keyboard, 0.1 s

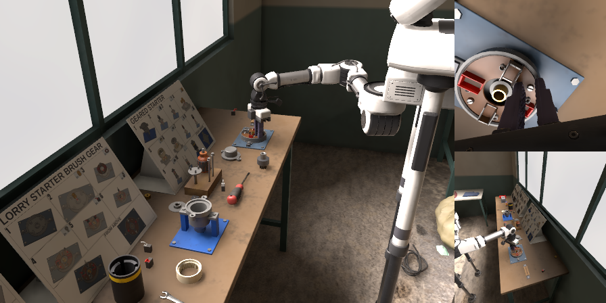R 113 753 1579, 0 100 0, 43 0 -90, 14. Base. Camera 793, -1 47 88, 100 3 0

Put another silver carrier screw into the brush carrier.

> q1 z9
